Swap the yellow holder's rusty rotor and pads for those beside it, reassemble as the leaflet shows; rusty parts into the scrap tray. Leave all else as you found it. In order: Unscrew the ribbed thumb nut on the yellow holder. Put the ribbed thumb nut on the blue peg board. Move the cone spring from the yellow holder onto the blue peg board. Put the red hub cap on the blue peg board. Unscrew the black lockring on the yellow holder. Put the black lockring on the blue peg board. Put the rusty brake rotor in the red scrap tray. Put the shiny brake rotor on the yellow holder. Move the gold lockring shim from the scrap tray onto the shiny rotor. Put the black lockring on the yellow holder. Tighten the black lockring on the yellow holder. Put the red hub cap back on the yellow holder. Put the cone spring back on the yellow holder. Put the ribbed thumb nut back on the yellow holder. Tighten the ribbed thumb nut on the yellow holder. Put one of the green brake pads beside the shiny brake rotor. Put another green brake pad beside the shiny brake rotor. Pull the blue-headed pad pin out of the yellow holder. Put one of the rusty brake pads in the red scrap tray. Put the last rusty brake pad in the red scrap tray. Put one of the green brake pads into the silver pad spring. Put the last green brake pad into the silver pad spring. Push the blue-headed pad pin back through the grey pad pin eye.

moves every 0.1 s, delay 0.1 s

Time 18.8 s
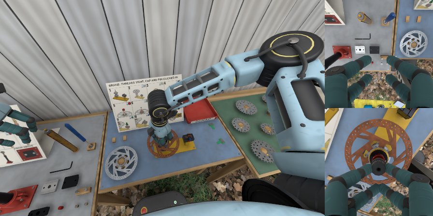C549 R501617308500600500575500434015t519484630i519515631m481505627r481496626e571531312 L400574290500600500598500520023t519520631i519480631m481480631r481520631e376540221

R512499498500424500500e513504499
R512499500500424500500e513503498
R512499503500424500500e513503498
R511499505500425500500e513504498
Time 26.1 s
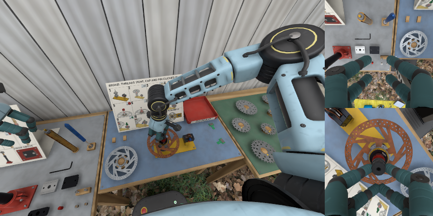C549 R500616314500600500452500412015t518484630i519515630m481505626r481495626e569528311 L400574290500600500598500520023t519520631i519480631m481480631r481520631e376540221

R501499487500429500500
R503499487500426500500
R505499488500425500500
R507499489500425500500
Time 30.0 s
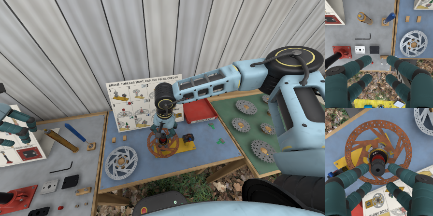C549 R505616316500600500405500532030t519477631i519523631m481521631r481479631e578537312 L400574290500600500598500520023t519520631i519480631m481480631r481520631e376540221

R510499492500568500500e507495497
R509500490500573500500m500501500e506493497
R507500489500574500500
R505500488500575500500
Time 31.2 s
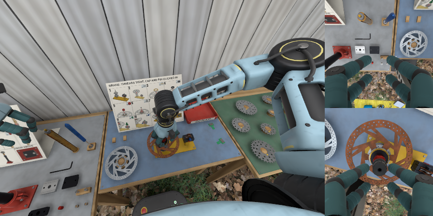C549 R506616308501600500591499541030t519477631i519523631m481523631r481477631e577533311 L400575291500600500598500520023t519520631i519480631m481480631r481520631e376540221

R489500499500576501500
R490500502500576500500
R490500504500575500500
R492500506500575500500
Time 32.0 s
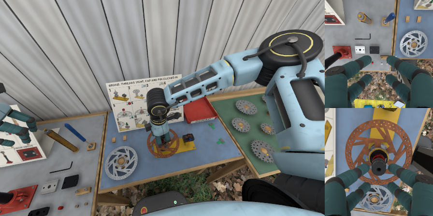C549 R499616311500600500531500405030t519477631i519523631m481523631r481477631e569530312 L400574290500600500598500520023t519520631i519480631m481480631r481520631e376540221

R502499511500575500500
R503500509500563500500
R503500505500541501500
hold
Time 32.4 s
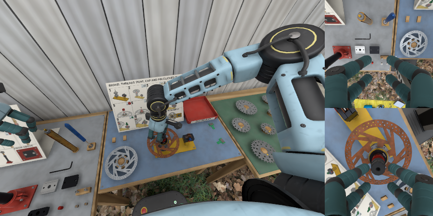C549 R500616314501600500456500410030t519477631i519523631m481523631r481477631e568528311 L400574290500600500598500520023t519520631i519480631m481480631r481520631e376540221

hold
R501499500
hold
Rt500506500i500495500m500496500r500505500
Ri500491500
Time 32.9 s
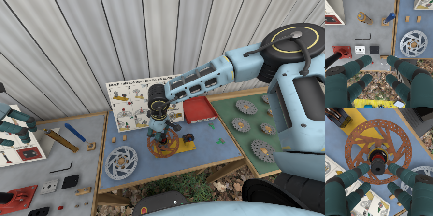C549 R500616315500600500446500416030t519477631i519523631m481523631r481477631e569527311 L400574290500600500598500520023t519520631i519480631m481480631r481520631e376540221

Rt500506500i500496500m500496500r500505500
Ri500496500m500496500r500505500
Rt500501499i500501500m500496500r500505500
Rm500496500
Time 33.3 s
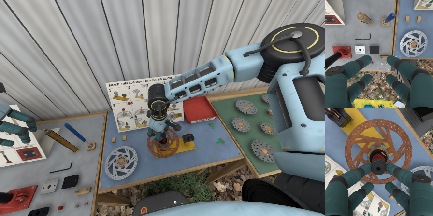C549 R500616315500600500447500415019t519482632i519518631m481518631r481483631e569527311 L400574290500600500598500520023t519520631i519480631m481480631r481520631e376540221

Rt500503499i500499500m500499500r500501500
Rt500513495i500483493m500485494r500515493
Rt500523490i500469484m500472485r500529484
Rt500529485i500461475m500464476r500536475
R501499498500496500500t500527486i500463477m500474482r500525482
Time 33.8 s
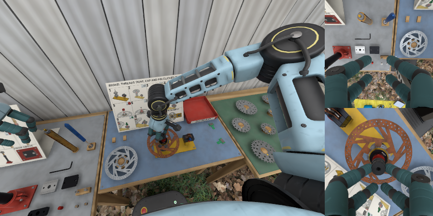C549 R500616315500600500447500415016t519484631i519516630m481507627r481495627e569527311 L400574290500600500598500520023t519520631i519480631m481480631r481520631e376540221

R500499495500477500500t500525487i500465479m500476484r500523484
R499499491500455500500t500524488i500467481m500478486r500521486
R499499488500437500500t500523489i500468482m500480487r500520487
R501499487500429500500t500522490i500469483m500480488r500519488
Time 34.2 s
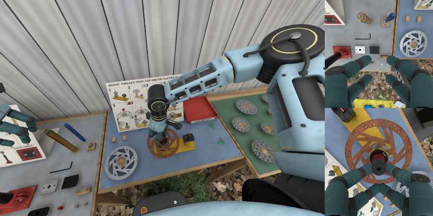C549 R500616314500600500465500406015t519485630i519515630m481506627r481496627e569528311 L400574290500600500598500520023t519520631i519480631m481480631r481520631e376540221

R503499487500426500500t500521490i500470484m500481489r500518489e503506502
R505499487500425500500e504503501
R508499489500425500500i500471484m500482489r500517489
R510499491500425500500
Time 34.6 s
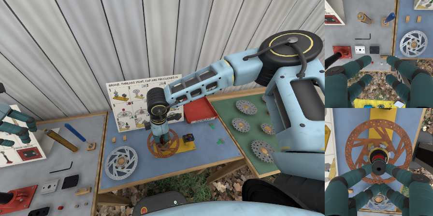C549 R500616310500600500542500409015t519485630i519516630m481506627r481496627e570530312 L400574290500600500598500520023t519520631i519480631m481480631r481520631e376540221

R511499493500425500500
R512499495500425500500t500520491i500471485m500483490r500517490
R513499497500425500500e512503498
R513499500500425500500
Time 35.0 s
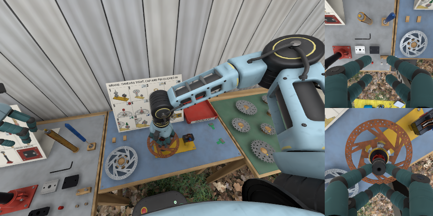C549 R503617308500600500596500471015t519485630i519516630m481506627r481496627e573532312 L400575291500600500598500520023t519520631i519480631m481480631r481520631e376540221

R512499503500425500500
R511499505500424500500r500516490
R510499507500424500500i500472485e511504498
R508499509500424500500t500519492m500484491e510505499
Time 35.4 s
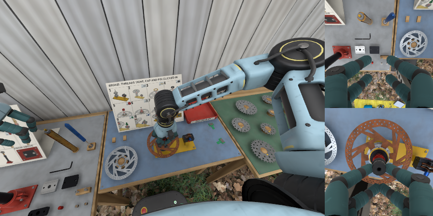C549 R506616308501600500586500551015t519485630i519516631m481506627r481496627e577534311 L400574291500600500598500520023t519520631i519480631m481480631r481520631e376540221

R506499510500425500500i500472486r500516491e507503499
R503499511500425500500e505505500
R501499511500425500500e502504500
R498499511500424500500t500518493i500473487m500485492r500514492e500505501
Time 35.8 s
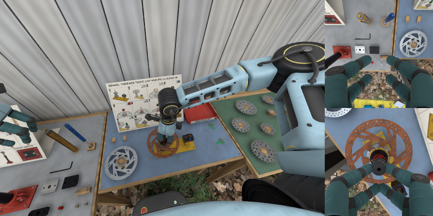C549 R508616311501600500520500598015t519485631i519516631m481506627r481496627e580535311 L400575291500600500598500520023t519520631i519480631m481480631r481520631e376540221

R496500510500424500500t500517493i500474487m500486492e497505502
R494500509500425500500m500486493e494506503
R492500508500425500500t500516493i500475488m500487493r500513493e494504503
R491500506500429500500i500476488r500512493e493503503
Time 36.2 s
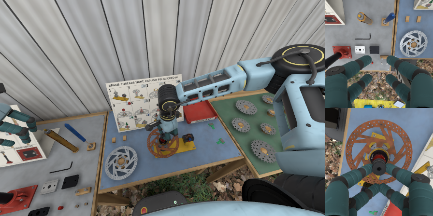C549 R508616315500600500441500580015t518485631i519516631m481506627r481496627e580536311 L400574290500600500598500520023t519520631i519480631m481480631r481520631e376540221

R493498503500448500500t500515494i500476489m500488494r500511494e493502502
R496497501500470500500
Ri500477489
hold
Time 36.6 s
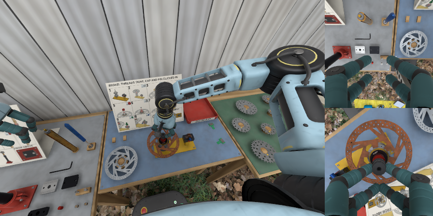C549 R505616317500600500404500529015t518485631i519516631m481507627r481496627e578537311 L400574290500600500598500520023t519520631i519480631m481480631r481520631e376540221

hold
R500499499
hold
hold
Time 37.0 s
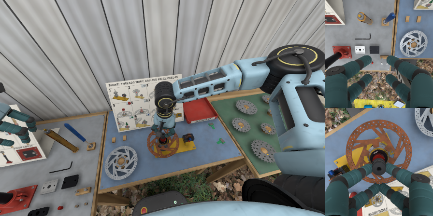C549 R505615317500600500403500526015t518485631i519516631m481507627r481496627e578537311 L400574290500600500598500520023t519520631i519480631m481480631r481520631e376540221

R503486501500507500500m500489494r500510494
R506477503500516500500
R512483508500533500500
R518500513500549500500
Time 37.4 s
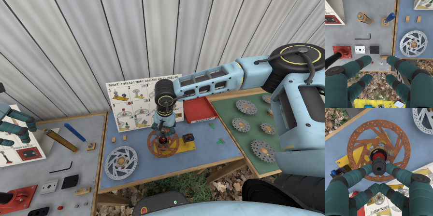C549 R506612317500600501405500532015t518485631i519516631m481507627r481495627e579535311 L400574290500600500598500520023t519520631i519480631m481480631r481520631e376540221

R522515517500560500500e513505497
R524522519500565500500i500476489m500488494r500512494e514506497
R524523519500567500500e514507497
R524524518501567500500e513509497
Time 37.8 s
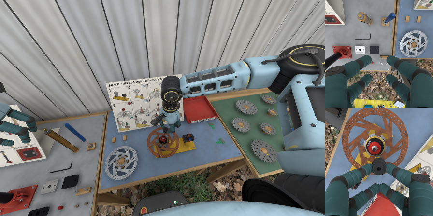C549 R511614322501600500439500579015t518485631i519516631m481507627r481495627e583536310 L400574291500600500598500520023t519520631i519480631m481480631r481520631e376540221

R524524518501567500500e512510497
R525524518501567500500e511511497
R525524518501568500500e511510497
R525524518501568500500e510510497
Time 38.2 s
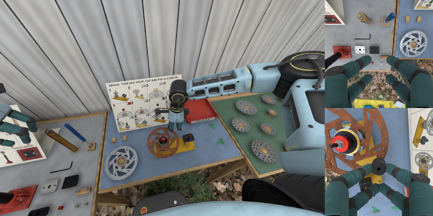C549 R519622328501600500509500600015t518485631i519516631m481507627r481495627e587539309 L400574290500600500598500520023t519520631i519480631m481480631r481520631e376540221

R524524518501568500500e510511497
R524526518501567500500e507511498
R522533517501563500500e503513500
R520542515501556500500i500477489m500489494r500511494
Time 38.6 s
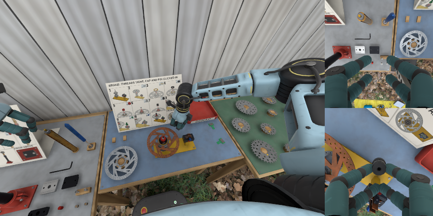C549 R526630334500600500575500566015t518485631i519516631m481507627r481495627e590543308 L400574290500600500598500520023t519520631i519480631m481480631r481520631e376540221

R514549510501539500500
R508551505501522500500
R503542501
R502530500
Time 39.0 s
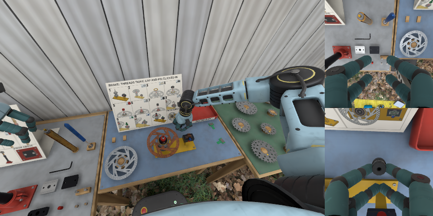C549 R531644338501600499598500522015t518485631i519516631m481507627r481495627e589549309 L400574290500600500598500520023t519520631i519480631m481480631r481520631e376540221

R501517499e497512501
Re499509500
hold
hold
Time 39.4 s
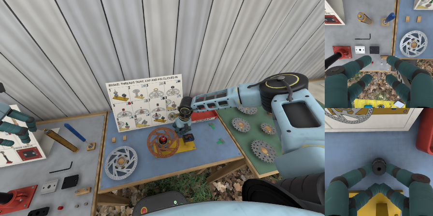C549 R532652338501600500598499520015t518485631i519516631m481507627r481495627e588554309 L400574290500600500598500520023t519520631i519480631m481480631r481520631e376540221

L501500499
hold
Rt500507497i500488495m500494497r500506497
Rt499500500i500501500m500501500r500501500
Rt500498500i500502500m500502500r500498500
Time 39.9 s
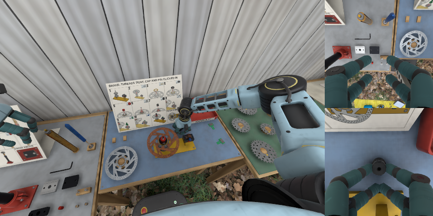C549 R532653338500600500598499520016t518485631i519517631m481507627r481495627e588555309 L400575290500600500598500520023t519520631i519480631m481480631r481520631e376540221

Rt500496500i500504500m500504500r500496500
Rt501493500i500506500m500509501r500489501
Rt500493500i500506500m500511502r500487502
Rt500496500i500503500m500510503r500487503
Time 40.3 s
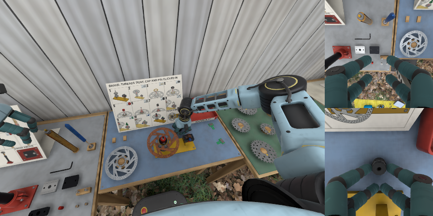C549 R532653338500600500598500520024t518481631i519521631m481511628r481491628e588555309 L400575290500600500598500520023t519520631i519480631m481480631r481520631e376540221

Rt500499500m500507502
R501492499i500499500m500505502r500494502
R501477499m500503501
R500457498
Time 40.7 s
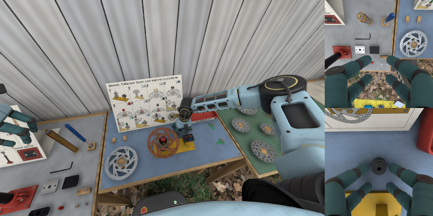C549 R532653338500600500598499520031t519477631i519524631m481521630r481479630e588555309 L400575290500600500598500520023t519520631i519480631m481480631r481520631e376540221

R498438497
R490430488m500501500
R479432474e504469495
R467441460e493471500
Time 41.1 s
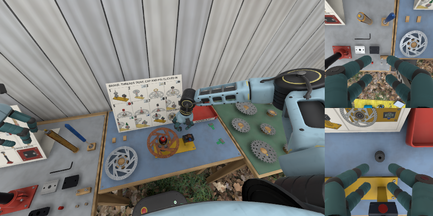C549 R531637337500600501598500520030t519477631i519523631m481522631r481478631e593547307 L400575290500600500598500520023t519520631i519480631m481480631r481520631e376540221

R458451449e482474505
R453458443e472478509
R451462440e466477510
R456474445
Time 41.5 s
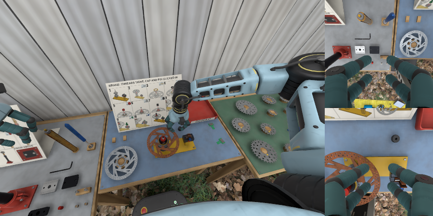C549 R519619324500600501598500520030t519477631i519523631m481523631r481478631e589538308 L400574291500600500598500520023t519520631i519480631m481480631r481520631e376540221

R465494456
R477508470
R488511484
hold
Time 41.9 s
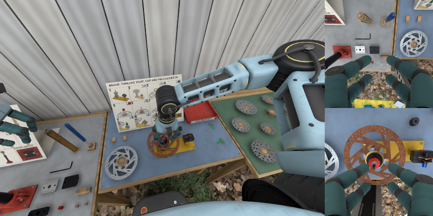C549 R506614309501600501598499520030t519477631i519523631m481523631r481477631e578534311 L400574291500600500598500520023t519520631i519480631m481480631r481520631e376540221

R500502497
hold
hold
R501507499t500505500i500495500m500495500r500505500
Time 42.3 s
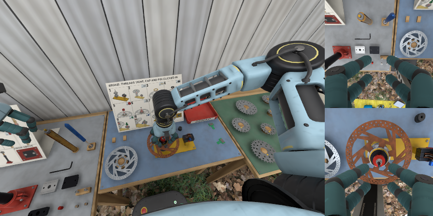C549 R505616307501600500598499520030t519477631i519523631m481523631r481477631e576535311 L400574291500600500598500520023t519520631i519480631m481480631r481520631e376540221

R502513499
R502516499i500495500m500495500
R501514499t500503499i500494498m500494498r500506498
R501510499t500510496i500485494m500485494r500515494
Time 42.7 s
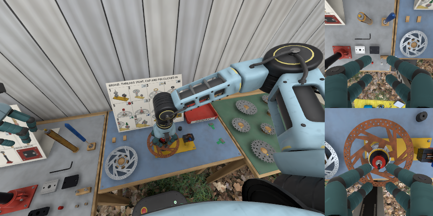C549 R505619307501600500598499520021t519481631i519519631m481519631r481482631e576536312 L400574291500600500598500520023t519520631i519480631m481480631r481520631e376540221

Rt500503500i500495499m500495499r500505499
Rt500506498i500491497m500491497r500509497
Rt500495502i500508503m500508503r500492503
Ri500509503
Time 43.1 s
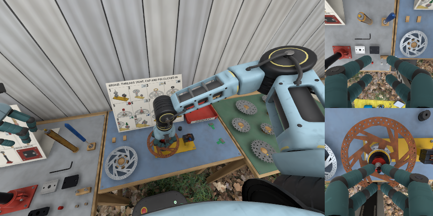C549 R505621307501600500598499520008t519487630i519511629m481510628r481490628e575538312 L400574291500600500598500520023t519520631i519480631m481480631r481520631e376540221

Rt500494502i500510503m500508503
Rt500502501i500503501m500498501r500502501
Rm500497501r500503501
Rt500505500i500499500m500496500r500504500
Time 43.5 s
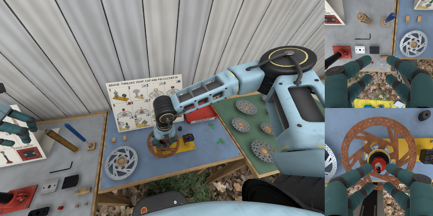C549 R505621307500600500598499520021t519482631i519519631m481516631r481484631e576538312 L400574291500600500598500520023t519520631i519480631m481480631r481520631e376540221

Rt500505500m500495500r500504500
Rt500505500m500495500r500505500
Rt500505500m500495500
Rt500500499m500495500r500505500
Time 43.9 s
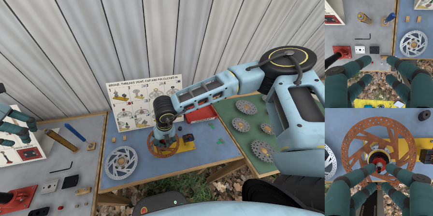C549 R505621307500600500598500520014t519488631i519518631m481511631r481489631e576538312 L400574291500600500598500520023t519520631i519480631m481480631r481520631e376540221

Rt500500499m500495500r500505500
Rt500503499i500497499m500498499r500502499
Rt500505499i500495498m500497498r500503498
hold
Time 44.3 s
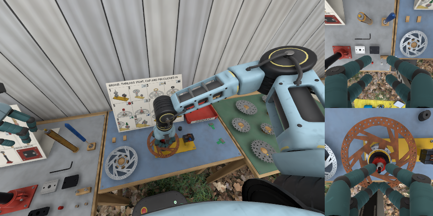C549 R505621307500600500598500520013t519488631i519518631m481507631r481493631e576538312 L400574291500600500598500520023t519520631i519480631m481480631r481520631e376540221

Ri500497499
hold
hold
R502498499
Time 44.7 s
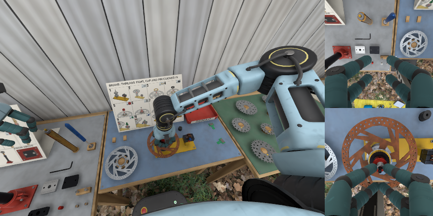C549 R505621307500600500598500520008t519490631i519514630m481507630r481493630e576538312 L401574291500600500598500520023t519520631i519480631m481480631r481520631e376540221

R502496499
R502493499
R502490500
R501491500
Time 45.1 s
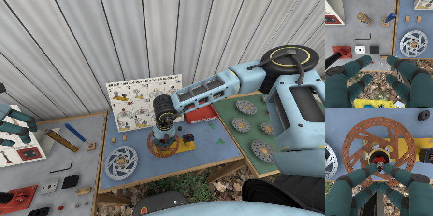C549 R505620307500600500598500520007t519491631i519514630m481507630r481493630e576537312 L400574291500600500598500520023t519520631i519480631m481480631r481520631e376540221

hold
R501497499
hold
R502499499
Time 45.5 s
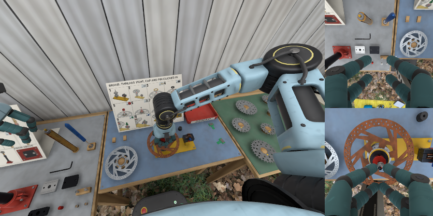C549 R505618307500600500598499520007t519491631i519514630m481507630r481493630e576536312 L400574291500600500598500520023t519520631i519480631m481480631r481520631e376540221

hold
R503497500
R507485500
R517475501
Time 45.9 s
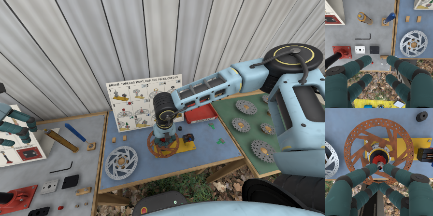C549 R505618307500600500598500520007t519491631i519514630m481507630r481493630e577536312 L400574291500600500598500520023t519520631i519480631m481480631r481520631e376540221

R539483503
R560501504i500499500e559503476
R576517505e571512466
R583525505t500503501i500498501m500498501r500503501
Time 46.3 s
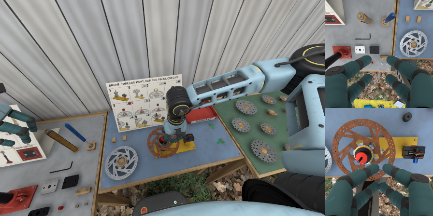C549 R517614309500600501598500520004t519493630i519513630m481507630r481493630e588535308 L401574291500600500598500520023t519520631i519480631m481480631r481520631e376540221

R584527505e573533446
R583529504t500502501i500498501e570539436
R582532504i500497501e559540432
R576538503i500496500m500497499e543533435
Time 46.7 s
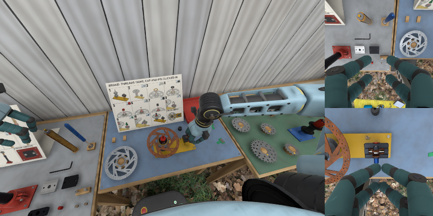C549 R543623311499600500598501520000t519496631i519512631m481507632r481493632e611544291 L400574291500600500598500520023t519520631i519480631m481480631r481520631e376540221

R555531502i500495500e524521456
R531520500i500495500e512510477
Ri500495500e504503492
Rt500503499i500497499m500494498r500506498
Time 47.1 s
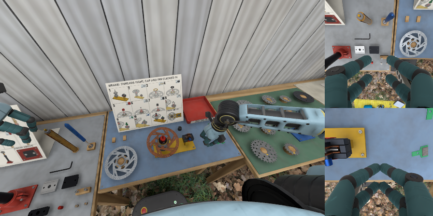C549 R559632312500600500598500520000t519495631i519509632m481507632r481493632e622552275 L400574291500600500598500520023t519520631i519480631m481480631r481520631e375540221

Ri500497498
Rr500505498
hold
Rt500502499
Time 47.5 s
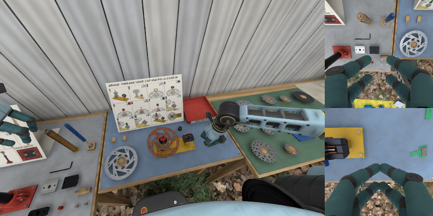C549 R560632311500600500598500520000t519496631i519509631m481507632r481494632e622552274 L400574291500600500598500520023t519520631i519480631m481480631r481520631e376540221

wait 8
Rm500495498
hold
Rr500504498
hold
hold
hold
hold
Rr500504498
Rm500496498
hold
hold
Ri500496498m500496497
Rr500504497
hold
R500497501t500503499
R496481509t500499499i500498499m500499499r500501499
R492461521t500492500i500504500m500507500r500493500
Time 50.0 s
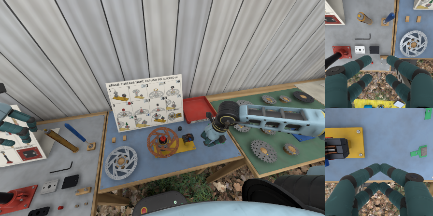C549 R560632312500600500598500520000t519496631i519509631m481506631r481494631e622552274 L400574291500600500598500520023t519520631i519480631m481480631r481520631e376540221

R487446534t500487500i500508500m500512500r500488500
R483441543i500509500m500512500r500488500
R480440549t500493500
R479442551m500504500r500496500e474473536
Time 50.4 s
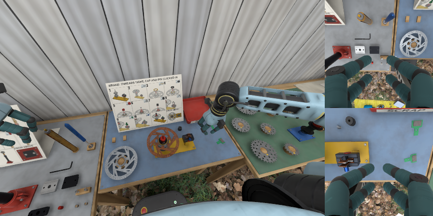C549 R556616323500600500598499520015t519484631i519516631m481517631r481483631e620549280 L400574291500600500598500520023t519520631i519480631m481480631r481520631e376540221

R480453548m500501500r500499500
R483467542
R488481528m500499500
R493491515r500501500
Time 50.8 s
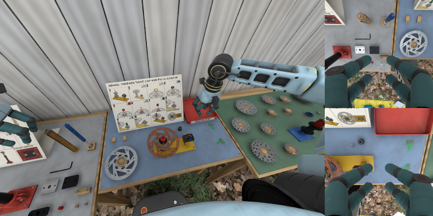C549 R550602338501600500598500520019t519483631i519518631m481519631r481481631e612541290 L400575291500600500598500520023t519520631i519480631m481480631r481520631e376540221

hold
R500499501
hold
hold
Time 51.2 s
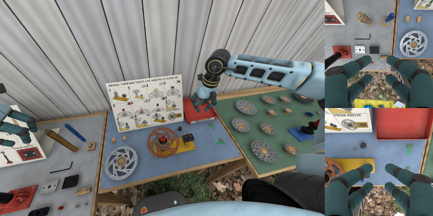C549 R549600340500600500598500520019t519483631i519518631m481518631r481482631e609540293 L400575291500600500598500520023t519520631i519480631m481480631r481520631e376540221

R490515499491519502500
R479530499482538504500
R470542498475554506500e473510526
R467546498473560507500
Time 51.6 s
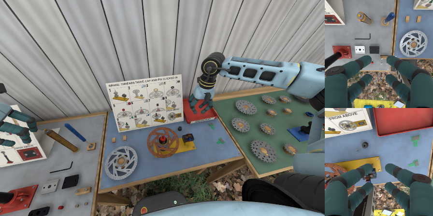C549 R545606340496599489600503497019t519483631i519518631m481518631r481482631e606541296 L400575291500600500598500520023t519520631i519480631m481480631r481520631e376540221

R467547497474562510500
R468548496477562514500
R469548495480562519500
R470549495483562522500
